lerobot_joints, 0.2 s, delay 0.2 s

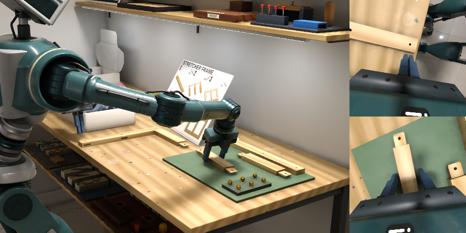R joints 72 47 -83 64 -76 70 -69, 567 -289 827, 6 40 -92, 99 -17 0, 56. L joints 18 57 -34 138 -111 91 -32, 284 177 850, -1 -30 -95, -100 4 0, 2. Torso joints 369. Base. Camera -502 -1545 1445, 56 78 -28, 81 -58 1
{"right_j1.pos": 72.3, "right_j2.pos": 46.8, "right_j3.pos": -83.3, "right_j4.pos": 64.1, "right_j5.pos": -75.7, "right_j6.pos": 69.6, "right_j7.pos": -69.1, "right_grip.pos": 51, "left_j1.pos": 18.0, "left_j2.pos": 56.6, "left_j3.pos": -33.8, "left_j4.pos": 138.4, "left_j5.pos": -111.0, "left_j6.pos": 90.5, "left_j7.pos": -32.0, "left_grip.pos": 2, "t1.pos": 368.8, "forward.pos": 0.0, "left.pos": 0.0, "turn_left.pos": 0.0}

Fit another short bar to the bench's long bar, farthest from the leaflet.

{"right_j1.pos": 72.3, "right_j2.pos": 46.8, "right_j3.pos": -83.3, "right_j4.pos": 64.1, "right_j5.pos": -75.7, "right_j6.pos": 69.5, "right_j7.pos": -69.1, "right_grip.pos": 20, "left_j1.pos": 17.9, "left_j2.pos": 56.6, "left_j3.pos": -33.8, "left_j4.pos": 138.4, "left_j5.pos": -111.0, "left_j6.pos": 90.5, "left_j7.pos": -32.0, "left_grip.pos": 6, "t1.pos": 368.8, "forward.pos": -0.1, "left.pos": 0.0, "turn_left.pos": 0.0}
